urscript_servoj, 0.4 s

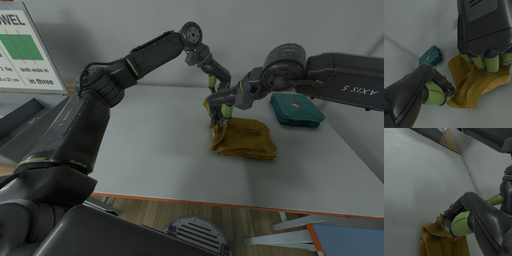R joints 112 30 -95 110 -81 55 -161, 410 24 163, -1 -1 -100, 44 90 -1, 1, tips 14 35 125, 22 50 126, 3 51 126, -12 48 122, -27 49 109. L joints 95 26 -76 71 112 -74 -36, 545 41 169, 0 -4 -100, -13 99 -4, 0, tips 15 -40 125, 22 -51 126, 4 -50 125, -13 -47 122, -28 -49 109. Torso joints 291. Base. Camera 100 22 459, 65 18 -73, 27 -96 0
servoj([1.9631, 0.5206, -1.6547, 1.9246, -1.4095, 0.9523, -2.8077]) # right
rq_move(253) # right
set_thumb([0.014, 0.035, 0.125]) # right
set_index([0.022, 0.050, 0.126]) # right
set_middle([0.003, 0.051, 0.126]) # right
set_ring([-0.012, 0.048, 0.122]) # right
set_little([-0.027, 0.049, 0.109]) # right
servoj([1.6567, 0.4550, -1.3305, 1.2436, 1.9598, -1.3002, -0.6367]) # left
rq_move(255) # left
set_thumb([0.015, -0.040, 0.125]) # left
set_index([0.022, -0.051, 0.126]) # left
set_middle([0.004, -0.050, 0.125]) # left
set_ring([-0.013, -0.047, 0.122]) # left
set_little([-0.028, -0.049, 0.109]) # left
set_torso([0.291])
set_base([0.000, 0.000, 0.0000])

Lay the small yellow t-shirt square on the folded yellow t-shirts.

servoj([1.9783, 0.6376, -1.6637, 1.9886, -1.4234, 0.9787, -2.7852]) # right
rq_move(255) # right
set_thumb([0.020, 0.071, 0.107]) # right
set_index([0.019, 0.030, 0.116]) # right
set_middle([0.005, 0.042, 0.120]) # right
servoj([1.6561, 0.3607, -1.3282, 1.1886, 1.9427, -1.2632, -0.6073]) # left
set_thumb([0.020, -0.076, 0.106]) # left
set_index([0.018, -0.030, 0.116]) # left
set_middle([0.005, -0.041, 0.120]) # left
set_torso([0.292])
set_base([0.000, 0.000, -0.0002])
